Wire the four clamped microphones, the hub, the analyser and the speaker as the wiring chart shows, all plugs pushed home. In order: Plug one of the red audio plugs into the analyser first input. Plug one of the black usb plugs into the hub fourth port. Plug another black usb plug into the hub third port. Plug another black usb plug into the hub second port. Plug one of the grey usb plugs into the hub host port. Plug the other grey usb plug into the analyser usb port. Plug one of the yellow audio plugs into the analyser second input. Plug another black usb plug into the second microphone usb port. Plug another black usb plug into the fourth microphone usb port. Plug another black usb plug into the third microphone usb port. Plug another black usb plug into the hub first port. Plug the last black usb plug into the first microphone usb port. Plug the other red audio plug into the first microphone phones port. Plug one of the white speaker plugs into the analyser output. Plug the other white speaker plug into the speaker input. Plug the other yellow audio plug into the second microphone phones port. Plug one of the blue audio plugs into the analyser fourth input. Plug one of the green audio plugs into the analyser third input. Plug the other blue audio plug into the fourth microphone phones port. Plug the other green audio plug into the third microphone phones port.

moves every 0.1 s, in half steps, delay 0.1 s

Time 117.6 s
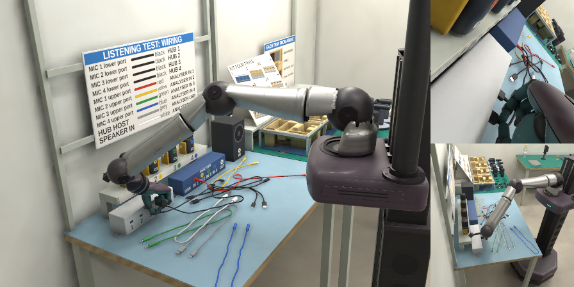C520 R447671558516599499554492584000t514539607i519552610m507545562r490543556l478542551e500575545

hold
R489494512
hold
hold
R496496507
R502498502
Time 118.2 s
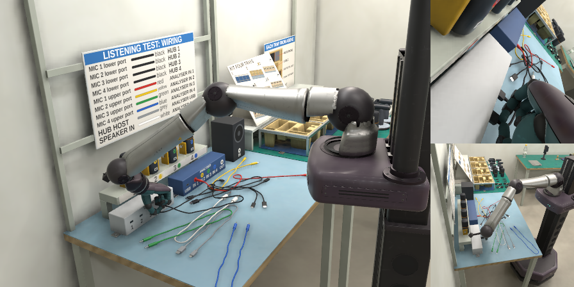C520 R447671558516599499554492584000t514540607i519552610m507545562r490543556l478542551e500576545

R504498503t505513491i503487490m500500502r500499502l501499501
Rt504502498i500500496m500498507r500499504l501498505
R502496502t503494499i499508498m500499507r500497507
Rt504492501i499510499r500498507l500499503
Rt502492501m500500502l500500502
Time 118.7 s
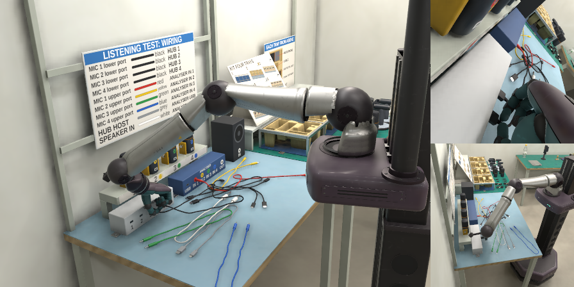C520 R447671559516599499554492584000t517536606i519557607m507544569r490540562l478540556e500575546

Rt501497500i500503500m500500502
Rt500500499m500500502r500500502l500500502
R504496499m500500504
R503486496500498502500
R504474489501492504500t499497500i499502500l501499502
R507470475502482509500
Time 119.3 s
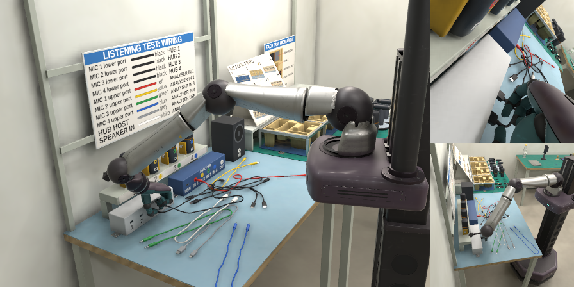C520 R447670558515599499553493584006t518532606i518562607m507543574r490540566l478540558e500572546

R513474458503470513500t500498500
R517486438505460517500i500501500
R521496427504450521500
R523504417501444525500
R524508415499440524500
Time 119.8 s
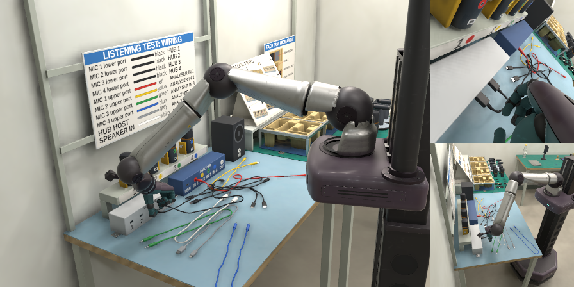C520 R448667550506600504536494593010t518529606i518564608m507543574r490540566l479539560e502561546

R525510417497442524500
R524512425496446522500
R520510435496454520500
R516508444494460517500
R513506458495470513500
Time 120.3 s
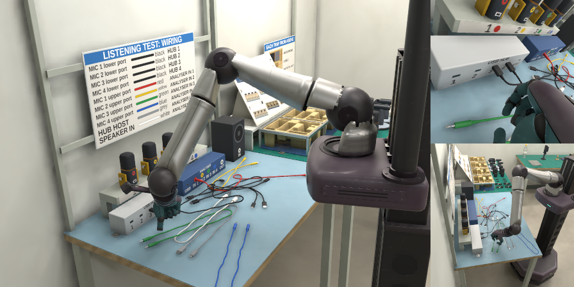C520 R452669533488599501495498600010t518529606i518565608m507543574r490540566l479539560e503550542

R510504469496476509500
R508502481
hold
hold
hold
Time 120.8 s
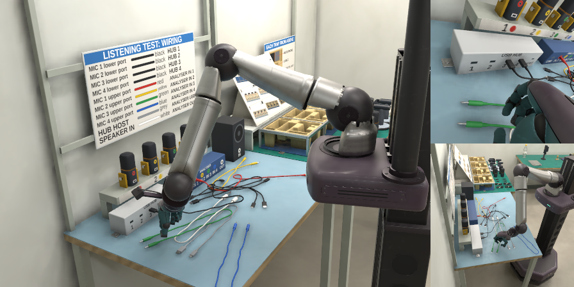C520 R453670527483598497482499598010t518529606i518565608m507543574r490540566l479539560e503549541

hold
R492512498
R480524496500502500500
R471538492498504500500
R469544492
R477542493500504500500
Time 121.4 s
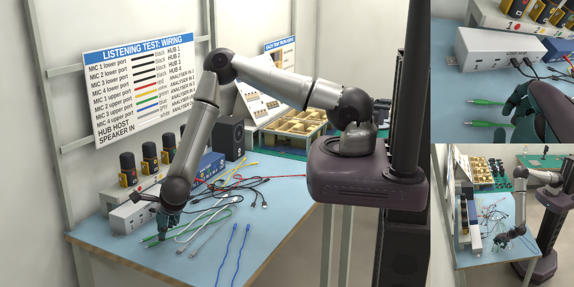C520 R451673526483598497483500599010t518529606i518565608m507543574r490540566l479539560e502553540

R486536497
R494524499500502502500
R500516502
hold
hold
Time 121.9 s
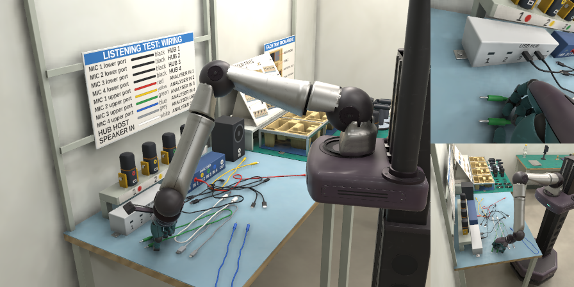C520 R447680525482598497485500599010t518529606i518565608m507543574r490540566l479539560e499559538

R502500500
Rt500505500i500495500
hold
Ri501495500
Rt500502500i501495500
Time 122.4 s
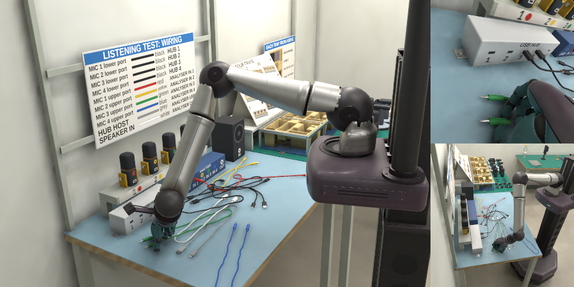C520 R447681525482598497485500599004t518533606i518560608m507543574r490540566l479539560e499560538

Ri501495500
Rt500502500i500498500
Rt500501499i500498499r500500499
Rt501508495i501492495m500500497r500500497l500500498
Rt502514492i503486491l500500497
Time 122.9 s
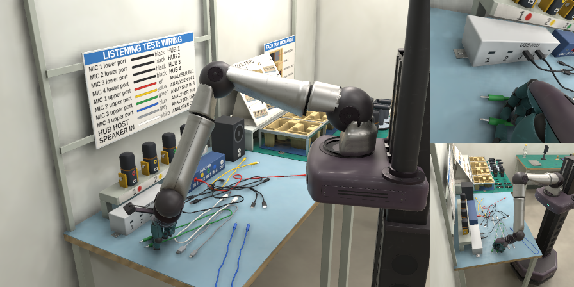C520 R447681525482598497485500599000t518535606i519556608m507543574r490540566l479539560e499560538

Rt502515491i503486490m500500497r500500497l501500497
Rt501516491i503485491m500500497r500500497l501501497
R502494502m500500497r500500497
R502490502m500500497r500500497l500500498
R502480500i503485490m500500497r500500497l500500498
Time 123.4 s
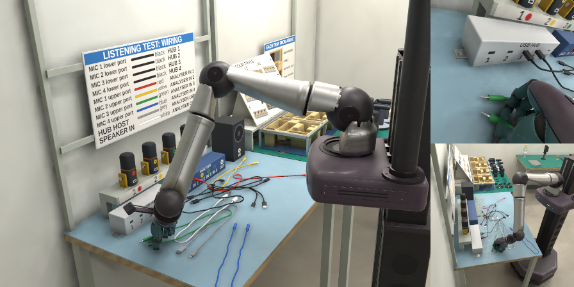C520 R447680525482598497485500599000t519537606i519555607m507544568r491540561l479540555e499559538

R502472500
R502456500m500500497r500501498l500501498
R502448502
R502458500
Rm500501498r499501499l500501499
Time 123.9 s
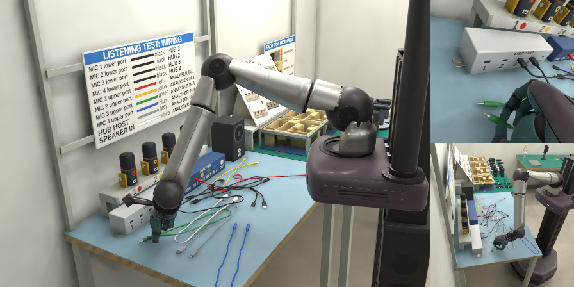C520 R447674525482598497485500599000t519537606i519554607m507544564r491540558l479541552e501555539

hold
R502496502
Rr500501499
hold
R505498503500494500500
R507498504500486500500r500502499
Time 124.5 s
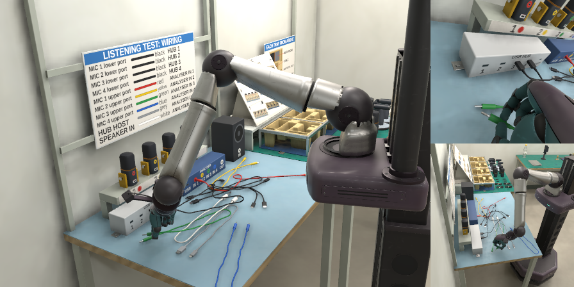C520 R447672525482598497485500599000t519537606i519554607m507545563r490542556l478542551e502553539

R513498507500474500500
R516498510500462500500
R520498514500450500500
R523498515500440500500
R527498518500434500500
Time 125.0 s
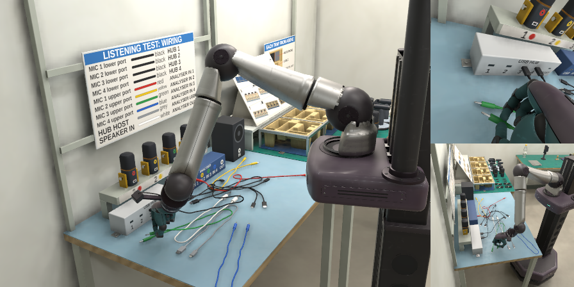C520 R449672527484598494462500593000t519537606i519554607m507545563r490543556l478542551e503549542

R529498516500432500500
R531498517498430500500e534478554
R529498516498430500500e538484563
R529498516498430500500e541492570
R529498516500430500500e544496574
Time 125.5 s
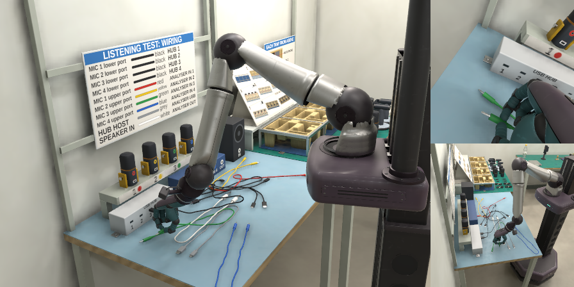C520 R455672530490598486421500561000t519537606i519554607m507545563r490543556l478542551e511543553

R530498514500428500500
R530498514500428502500
R528498514498430502500
R527498516498430502500
R525498515500430500500
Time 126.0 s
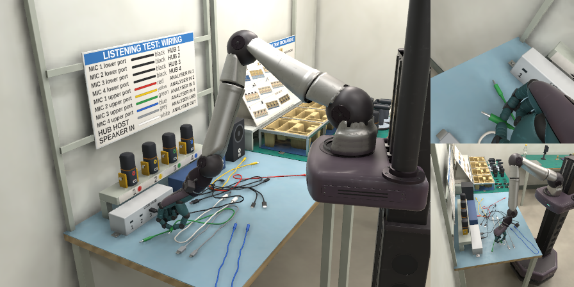C520 R461672533498598483401500516000t519537606i519554607m507545563r490543556l478542551e521544569

R525498515500430502500
R525502517500432502500
R523506517500438502500
R520516514500446500500
R516528511500456500500
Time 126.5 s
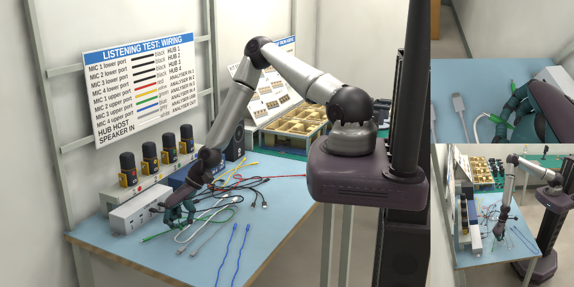C520 R466673535505599484403500474000t519537606i519554607m507545563r490543556l478542551e532550582

R513538507498468500500
R507540504
R504534501t500508496i502492495
Rt500501500i500499500
Rt500498500i499502500
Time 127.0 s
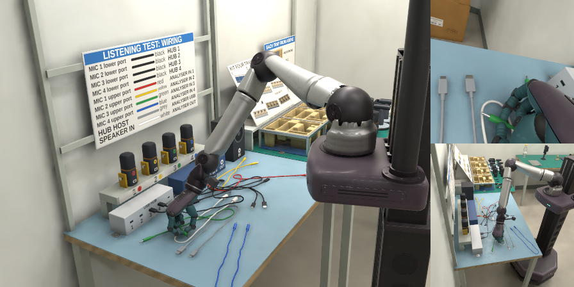C520 R467680537508598484409500458000t518537606i520555608m507545563r490543556l478542551e537562589

Rt500496501i499504500
Rt500493501i499508499m500499503r500499502l500499502
Rm500499506r500496504l500498504
Rt499498499i499504500m500500506r500499505l500499503
Rt499501499m499500506r500499503l501498503
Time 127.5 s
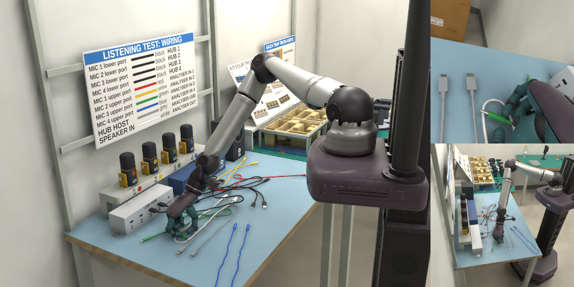C520 R468680537508598484409500458009t518529607i518563607m507544567r490541559l478540554e537564589

R502496498m499500505r500501504l501498503
R502490500m500500504
R502480500r500500503l500500502
R502470500
R496458509m500500501r500500502l500501501
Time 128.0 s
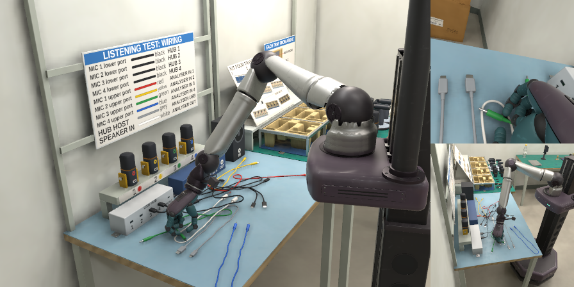C520 R468679537508598484409500458008t517531606i518564608m506544573r490541564l479538558e537562589

R485448532r500499501l500501501
R482452539r500499501
R487468532
R495484515500498500500
hold
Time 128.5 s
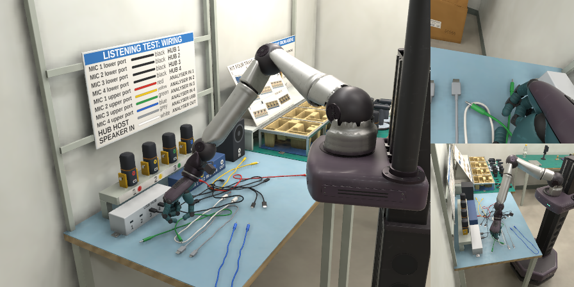C520 R465671542508598484409500458008t517531606i518564608m506543574r490540566l478539559e541557590

hold
hold
hold
hold
R500500498
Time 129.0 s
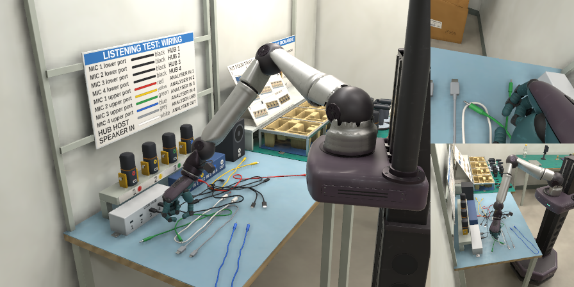C520 R465670542508598484410500457008t517531606i518564608m506543574r490540566l478539559e541557590

R501500496
hold
hold
hold
R507496514500510500500
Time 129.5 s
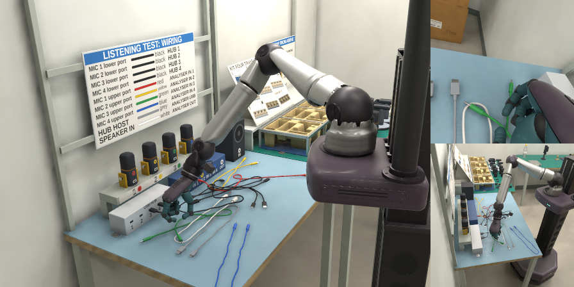C520 R465670542508598484410500457008t517531606i518564608m506543574r490540566l478539559e541557590

R514494530500522498500t500503499i500497499m500500499
R526490550502536498500t500501500i500499500m499500500
R533488566503546496500t501504499i501496499m500500499r500500499
R543486580501556496500t500499501i500500501m500500501r499500500
R546486591501564496500t500502499i500497499m500500499r500500499
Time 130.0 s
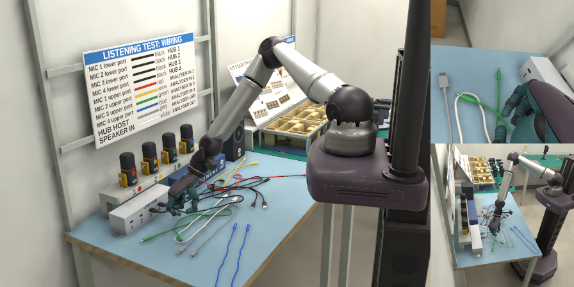C520 R468669550506598484403502476004t518534605i518561607m506543573r490540565l478539559e544552590

R549484598501568494500t500499501i500500501m500500501r500500501
R550482602501570494500
R550482602499570494500
R552482603499572494500
R552482603499572494500
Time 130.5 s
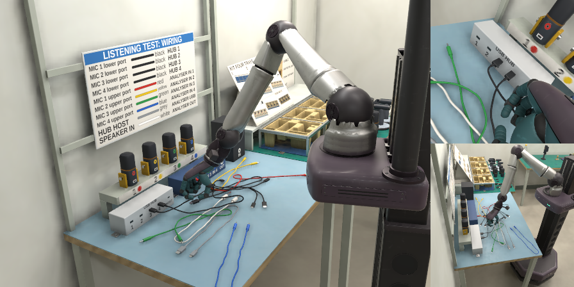C520 R478666570501598481403505523004t518533606i518561608m506543574r490540566l478539559e549540587

R550482602499572494500
R550482602499572496500e499460473
R550482602499572496500e495464473
R552482603497570495500e488466469
R553482601497570495500e477468465
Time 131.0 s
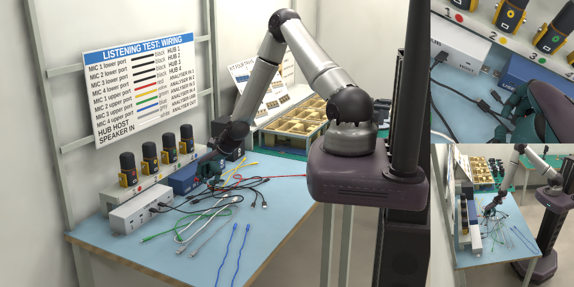C520 R489662593494598480430510571004t518533606i518561608m506543574r490540566l478539559e550530581

R551484600497570495500
R553484601497572495500
R551484600495572497500
R551482600495572497500
R551482600496572499500
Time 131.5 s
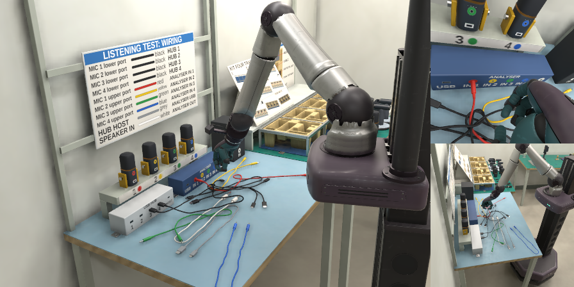C520 R499660614487597481473515595004t518533606i518561608m506543574r490540566l478539559e541525573

R551482600496572499500
R551482600496572499500
R548478602496570499500
R545478599498568502500
R542480594498566502500
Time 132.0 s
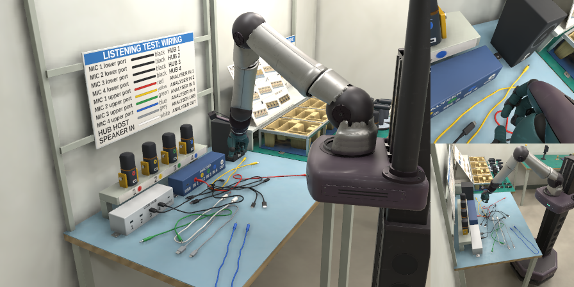C520 R509657634479597486522519596004t518533606i518561608m506543574r490540566l478539559e518535557

R538492583498558500500
R534506570498550500500
R526524550498538500500
R520536533500524500500
R511532515500514500500
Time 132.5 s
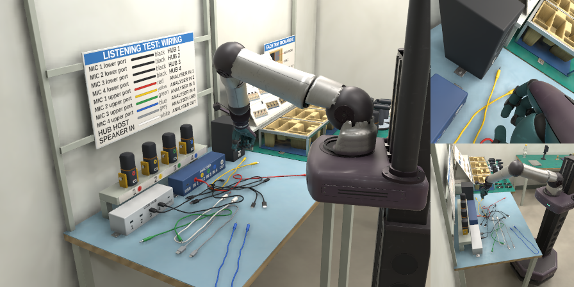C520 R514658648474596491550521584004t518533606i518561608m506543574r490540566l478539559e509550555

R507518506500506500500
hold
hold
hold
Ri499501500
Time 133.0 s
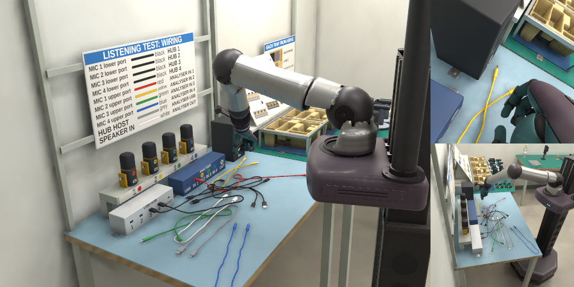C520 R515661649474596492553521582004t518533606i518561608m506543574r490540566l478539559e508555557

Rt512505502i498511505m500500502r500500501
Rt534521499i497535510m498512532r500498514l500499506
Rt544538489i501560501m496555551r496524546l497508530
Rt533550475i508562487m498599527r493575547l487543544
Rt506551468i508539483m500594491r493603510l480575523
Rt491535476i508515490l483568496
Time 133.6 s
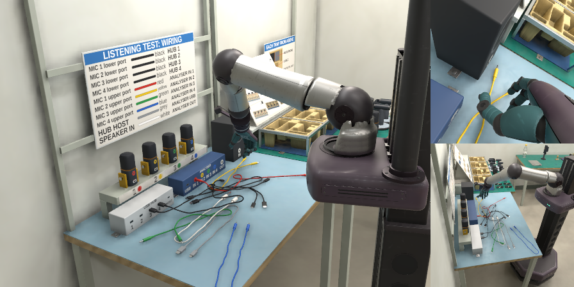C520 R515661649474596492553521582028t566569598i518623612m502600627r486567616l475550594e508555557

Rt491515488i505508492m501511492r500524487l495530489
Rt496501501i503501499m501491508r500501499l500509493
Rt496492510i502490509m500450522r501477515l502494504
Rt489485517i502481516m501405499r504425510l508458511
Rt480481516i502477516m501409455r507404471l516426488
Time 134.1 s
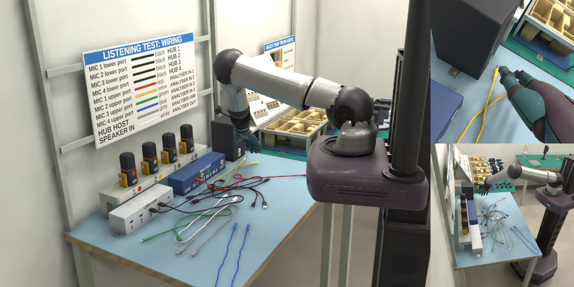C520 R515661649474596492553521582019t558600578i527637603m504631619r483632608l460614593e508555557

Rt480485509m500448442r506433443l515436459
Rt486491505i500490505r503477452l514472455
Rt494497500i500493503l504496477
Rt497498502m500500494r500500494l501500494
R500502500t499498500i500498501m500501495r500501495l500501496
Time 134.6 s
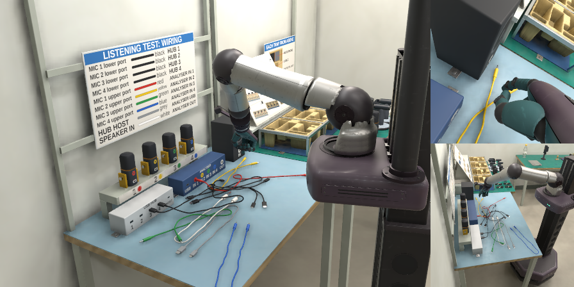C520 R515661649474596492553521582000t533580595i529612620m505539568r490537563l478537559e508555557

R488514508
R476532518l500500498
R468550524l500500499
R470564525
R480562516
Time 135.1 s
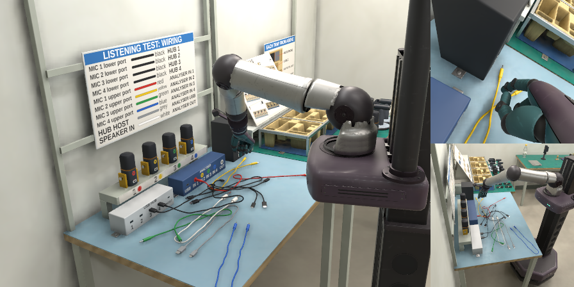C520 R511667652474596492553521582000t532578595i529610621m505540564r490537559l478537555e507563559

R491552506
R507532493e498522500
R522514484
R534504472
R542500466
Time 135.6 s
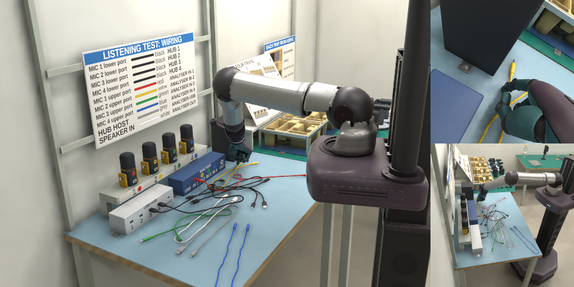C520 R511675653474596492553521582000t532578595i529610621m505540564r490538559l478537554e507568560

R547500463
R548500463
R550500463i499499500
R548500463
R544500466i499499501
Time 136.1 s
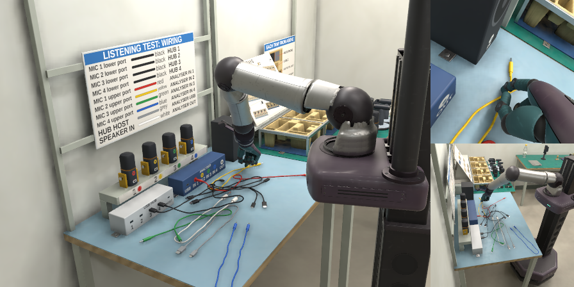C520 R519675646474596493553520582000t532578595i530610621m505540564r490538559l478537554e509560561

R537498471i499499501
R522488482
R510474492
R509456496
R512442492
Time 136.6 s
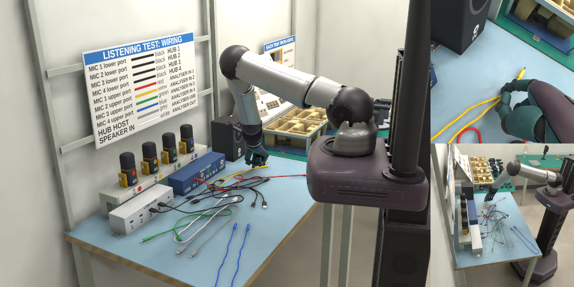C520 R525673641474596492553521582000t532578595i528609622m505540564r490538559l478537554e513552563

R517442489i500501500
R517446489
R512464490
hold
R503492496
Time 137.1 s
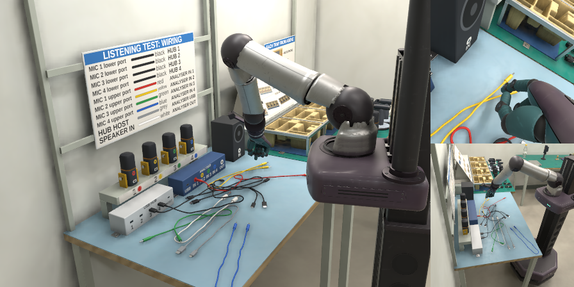C520 R528663640474596493553521582000t532578595i528610622m505540564r490538559l478537554e514545560

hold
hold
hold
hold
Rt500499502
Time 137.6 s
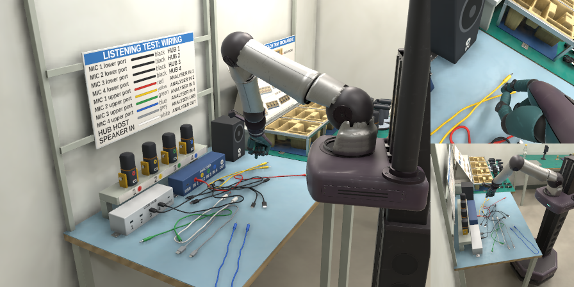C520 R528663639474596492553521582000t532578595i528610622m505540564r490538559l478537554e515544560

Rt499485515i496499501m501500502r500500501
Rt493453530i491497501m501501505l500500501
Rt488427527i489496502m501502507r500501505l501500502
Rt486431512m500501506l501501504
Rt489455499i496498501m500502505
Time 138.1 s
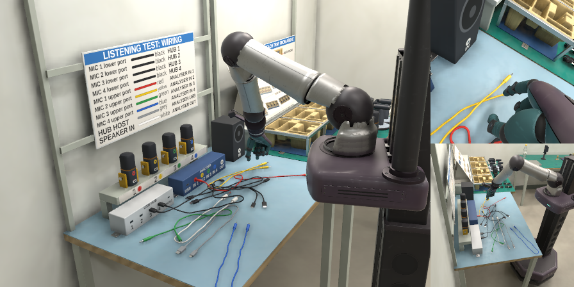C520 R528663639474596492553521582026t526534625i520608623m506541568r490538561l478537555e515544560

Rt494479495m500502504
Ri499499500r500501501
Rt499497499r500501501l500501501
Rr500501501
Rr500501501
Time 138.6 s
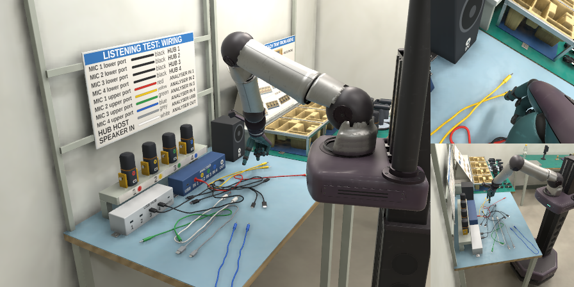C520 R528663639474596492553521582070t516488623i516603625m506544574r490539564l479539559e515544560

Rr500501501
hold
Rt500503501i500497500e495506497
R505500503502506500500t500511501i500489500
R509502508502516498500t500511501
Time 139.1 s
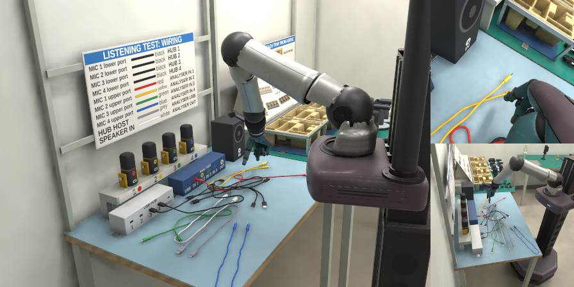C520 R528663639474596492553521582068t515488623i516600626m506544574r490540566l478539559e514544560

R515506515502528498500t500511499i500494497
R518508520503538496500t500509495i500491486
R523510527505548495500t500511489i500488483
R524512532505556495500t501512484i501490486
R528514534506562493500t501511487i501490494
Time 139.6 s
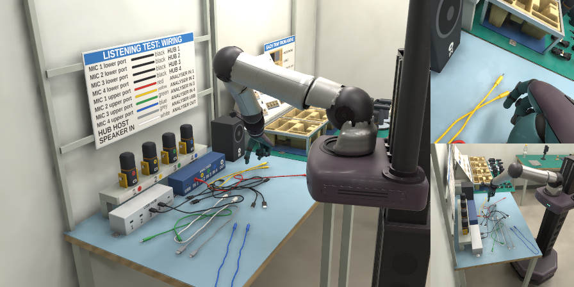C520 R531664643475597499568519570039t515508619i516580613m506544574r490540566l478539559e507555555

R529514537506564493500t501511493i501497499
R529514537506566491500t500505499i500499500
R529514537504566491500t500504498i501493498m500500498r500500499l500500499
R529514537504562493500t500502499i500497500m500499500r500500501l501500500
R528514534504558493500i500500501m500500501
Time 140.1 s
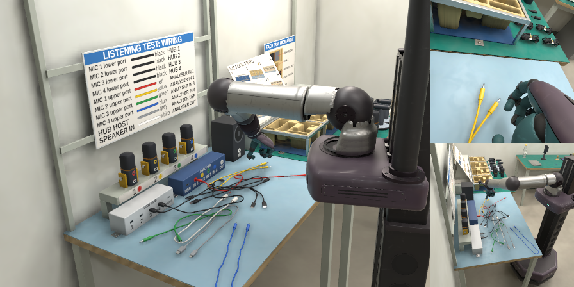C520 R536667651482598512593513535021t517522607i517572607m506544574r490540565l478539559e503577554

R523512529501550494500t500505499i500495499m500500499r500500499l500500499e528558541
R519510524501542494500t500500501i500501500m500501500r499500500l500500501e528546541
R516508520501534496500
R513506515501526496500t500498501m500500501r500500501l500500501
R509502508500518498500i500501500
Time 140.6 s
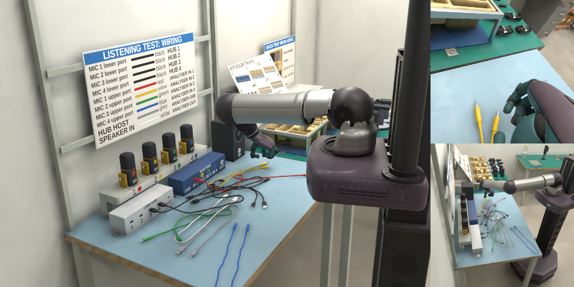C520 R541670657492598517600508501018t517524606i517570607m506544574r490540566l479539560e509588562

R505500503
hold
hold
hold
R502510511500502500500
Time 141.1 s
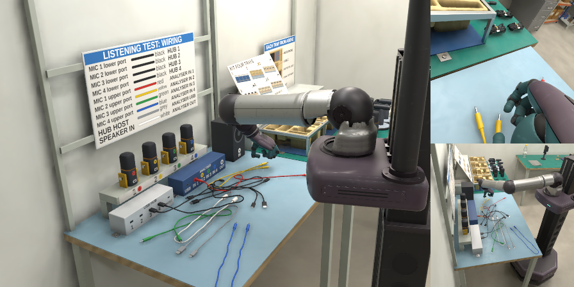C520 R542670659494598518600507493019t517523607i517571607m506544574r490540566l479539560e511589565

R501524523
R502538531498504500500
R501544533498504500500
R501542525
R503536515
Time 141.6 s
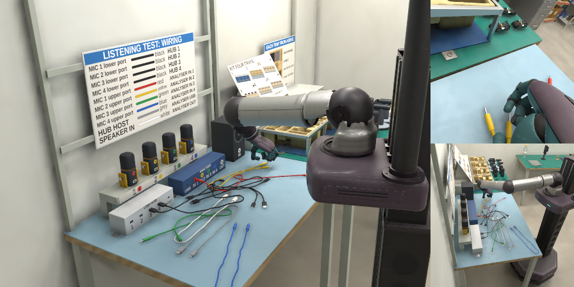C520 R542675663495598517599507491019t517523607i517571607m506544574r490540566l479539560e515593570

R501524504
R502514500
hold
hold
hold
